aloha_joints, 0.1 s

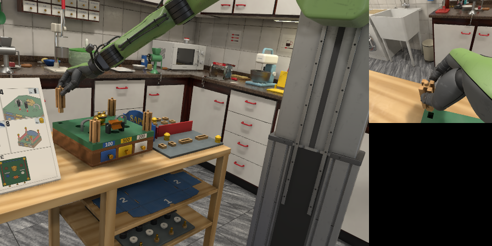R joints -31 64 49 -7 149, 250 -783 994, 59 -9 -80, -11 -99 2, 5, tips 18 34 124, 18 64 125, 7 45 63, -10 43 56. Torso joints 921. Base. Camera 828 141 1225, -80 -54 -28, -58 80 12
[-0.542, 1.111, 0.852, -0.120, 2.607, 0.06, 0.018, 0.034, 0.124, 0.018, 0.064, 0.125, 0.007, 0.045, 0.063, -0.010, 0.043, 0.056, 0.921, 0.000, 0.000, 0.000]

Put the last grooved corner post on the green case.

[-0.409, 1.031, 0.733, -0.067, 2.470, 0.00, 0.021, 0.060, 0.113, 0.021, 0.036, 0.113, 0.007, 0.045, 0.063, -0.010, 0.043, 0.056, 0.921, 0.000, 0.000, 0.000]
